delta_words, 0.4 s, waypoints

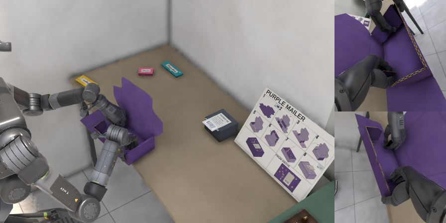R -189 1342 1215, 6 99 -9, 15 8 99, 59, tips 17 9 125, 21 83 125, 4 83 125, -13 84 122, -27 86 109. L -244 1369 1407, 12 97 21, -86 0 52, 0, tips 16 -37 123, 21 -50 123, 5 -49 124, -12 -50 120, -27 -52 109. Base. Camera 2166, 0 67 74, 100 0 0

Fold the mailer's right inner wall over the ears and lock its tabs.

R right 3 down 7 near 1 tipnear 1 cw 4 tipleft 1 close 1t497501499i500500500m500500500r500499500l500500500 L left 5 down 21 tipleft 2t501481492i500506498m500503499r500500500l499500500 B500500500
